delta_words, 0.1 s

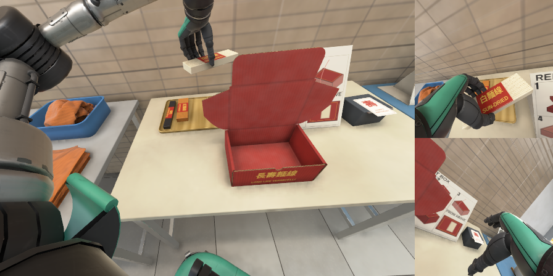R 474 251 244, 13 78 62, 17 -63 76, 96, tips 15 -12 123, 21 106 124, 4 106 125, -13 107 122, -28 104 102. L -18 165 513, 17 98 11, 50 1 -87, 51, tips 16 -13 124, 21 -79 125, 4 -79 125, -13 -79 122, -27 -77 109. Base. Head 28 38. Camera 462, -6 72 70, 100 8 0

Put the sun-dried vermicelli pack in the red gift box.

R near 1t500500500i500500500m500500500r500500500l500500500 L right 14 up 41 near 37 cw 8 close 15t499477496i500513498m500507498r500503500l500502500 B500500500
